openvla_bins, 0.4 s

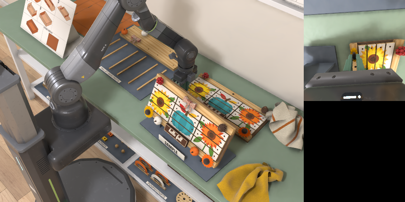R 151 -56 1640, 3 68 73, 70 -54 47, 11. Base. Camera 1229, -2 -68 -73

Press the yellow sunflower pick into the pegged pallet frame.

127 130 130 128 128 128 0 128 128 128
